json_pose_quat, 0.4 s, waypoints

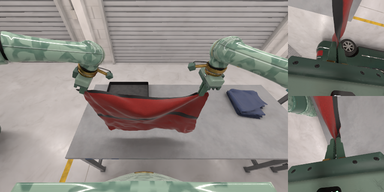R 452 -270 1293, 1 0 -100, 100 0 1, 4. L 453 284 1308, 0 51 -86, -100 1 0, 2. Base. Head 0 49. Camera 91 1 1683, 66 0 -75, 0 -100 0
{"right": {"position": [0.452, -0.270, 1.293], "rotation": [0.003, 0.706, 0.708, 0.001], "gripper": 0.004}, "left": {"position": [0.453, 0.284, 1.308], "rotation": [0.185, -0.679, 0.685, 0.187], "gripper": 0.002}, "base": [0.000, 0.000, 0.000], "head": [-0.002, 0.850]}

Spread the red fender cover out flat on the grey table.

{"right": {"position": [0.453, -0.272, 1.294], "rotation": [-0.003, 0.710, 0.704, 0.003], "gripper": 0.005}, "left": {"position": [0.452, 0.284, 1.309], "rotation": [0.183, -0.679, 0.686, 0.186], "gripper": 0.000}, "base": [0.011, -0.090, -0.001], "head": [-0.005, 0.850]}
